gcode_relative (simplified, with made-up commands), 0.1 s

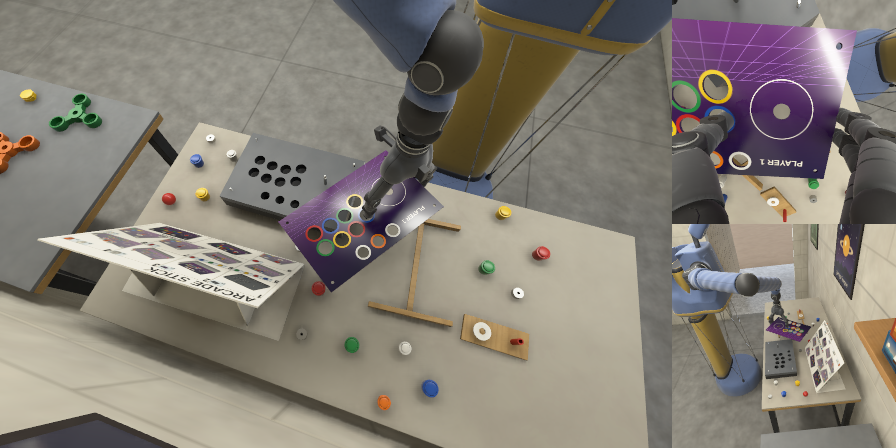R 606 -201 148, 0 -1 -100, -87 50 0, 130, tips 0 -77 177, 15 76 179, -15 76 179. Base. Camera 971 -183 765, -36 -17 -92, -40 92 -1

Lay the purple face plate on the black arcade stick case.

G91 G1 X1.5 Y-23.2 Z0.8 A0.1 B0.2 C-5.4 S115.4
